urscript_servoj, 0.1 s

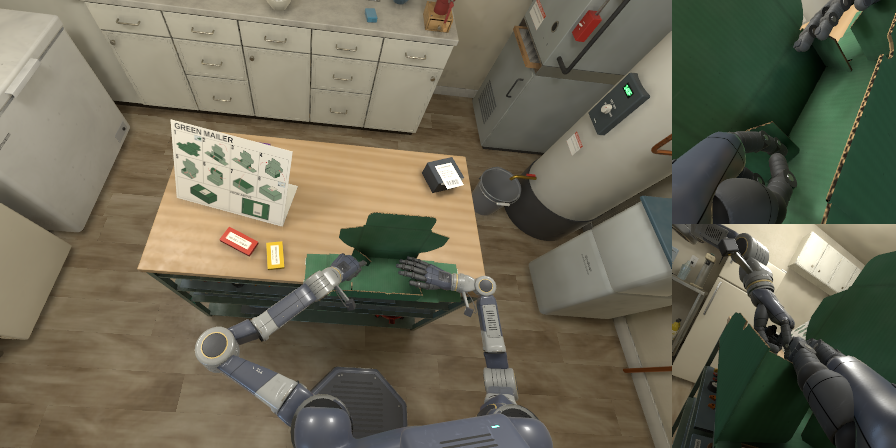R joints 48 41 -55 77 106 -77 -65, 495 -93 892, 0 64 -77, 26 74 62, 28, tips 49 106 74, 27 143 97, 4 154 102, -17 145 97, -40 124 84. L joints 57 84 -98 104 74 -36 11, 516 129 901, 15 -12 -98, -74 65 -19, 0, tips 33 -78 94, 30 -109 122, 5 -40 64, -10 -37 59, -22 -38 54. Torso joints 518. Base. Camera 159 255 1972, 45 -6 -89, 5 -99 9
servoj([0.8340, 0.7078, -0.9644, 1.3457, 1.8482, -1.3523, -1.1356]) # right
rq_move(181) # right
set_thumb([0.049, 0.106, 0.074]) # right
set_index([0.027, 0.143, 0.097]) # right
set_middle([0.004, 0.154, 0.102]) # right
set_ring([-0.017, 0.145, 0.097]) # right
set_little([-0.040, 0.124, 0.084]) # right
servoj([0.9979, 1.4688, -1.7054, 1.8161, 1.2885, -0.6368, 0.1949]) # left
rq_move(255) # left
set_thumb([0.033, -0.078, 0.094]) # left
set_index([0.030, -0.109, 0.122]) # left
set_middle([0.005, -0.040, 0.064]) # left
set_ring([-0.010, -0.037, 0.059]) # left
set_little([-0.022, -0.038, 0.054]) # left
set_torso([0.518])
set_base([0.000, 0.000, 0.0000])

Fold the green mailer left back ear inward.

servoj([0.8260, 0.7057, -0.9704, 1.3133, 1.8428, -1.3536, -1.1199]) # right
rq_move(177) # right
set_thumb([0.051, 0.104, 0.075]) # right
set_index([0.027, 0.144, 0.097]) # right
set_little([-0.045, 0.115, 0.092]) # right
servoj([0.9123, 1.4382, -1.6812, 1.8393, 0.9989, -0.7427, 0.5658]) # left
set_index([0.030, -0.111, 0.121]) # left
set_ring([-0.009, -0.038, 0.060]) # left
set_base([0.000, 0.000, -0.0001])
